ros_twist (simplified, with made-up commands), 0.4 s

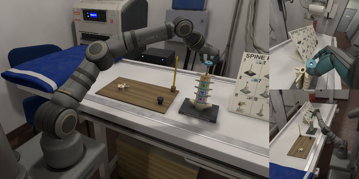R 554 -377 261, 56 1 -83, 0 -100 -1, 19, tips 13 17 104, 12 61 105, 6 37 54. Base. Camera -239 -436 515, 78 41 -47, 47 -88 1

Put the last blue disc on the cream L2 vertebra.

twist: {linear: {x: 0.000, y: 0.000, z: -0.101}, angular: {x: 0.00, y: 0.00, z: 0.00}}
gripper: {position: 0.004}
thumb: {thumb_x: 0.000, thumb_y: 0.000, thumb_z: 0.000}
index: {index_x: 0.000, index_y: 0.000, index_z: 0.000}
middle: {middle_x: 0.000, middle_y: 0.000, middle_z: 0.000}
cmd_vel: {linear: {x: 0.000, y: 0.000}, angular: {z: 0.000}}
